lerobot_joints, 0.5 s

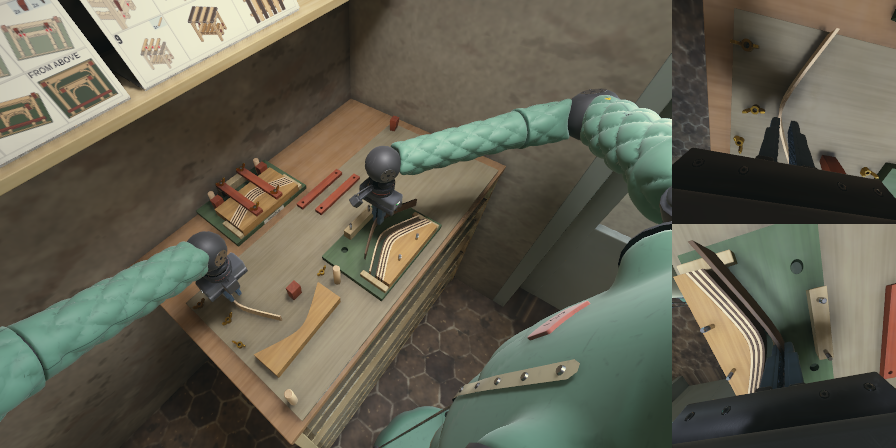R joints 51 55 -74 119 64 -84 -37, 611 -241 115, -1 2 -100, 99 14 -1, 4. L joints 87 42 -119 105 78 -61 74, 710 197 85, 0 0 -100, 13 -99 0, 13. Torso joints 901. Base. Camera 199 224 914, 48 -36 -80, -65 -75 -5
{"right_j1.pos": 50.9, "right_j2.pos": 55.4, "right_j3.pos": -74.3, "right_j4.pos": 118.9, "right_j5.pos": 63.5, "right_j6.pos": -84.3, "right_j7.pos": -36.8, "right_grip.pos": 4, "left_j1.pos": 86.8, "left_j2.pos": 41.7, "left_j3.pos": -118.8, "left_j4.pos": 104.7, "left_j5.pos": 78.2, "left_j6.pos": -60.8, "left_j7.pos": 74.2, "left_grip.pos": 12, "t1.pos": 900.7, "forward.pos": 0.0, "left.pos": 0.0, "turn_left.pos": 0.0}

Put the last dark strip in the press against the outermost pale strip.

{"right_j1.pos": 49.3, "right_j2.pos": 55.0, "right_j3.pos": -74.8, "right_j4.pos": 117.8, "right_j5.pos": 62.8, "right_j6.pos": -81.5, "right_j7.pos": -37.8, "right_grip.pos": 0, "left_j1.pos": 85.8, "left_j2.pos": 41.8, "left_j3.pos": -119.3, "left_j4.pos": 103.3, "left_j5.pos": 77.7, "left_j6.pos": -59.7, "left_j7.pos": 74.7, "left_grip.pos": 12, "t1.pos": 900.6, "forward.pos": -0.1, "left.pos": 0.2, "turn_left.pos": 0.0}
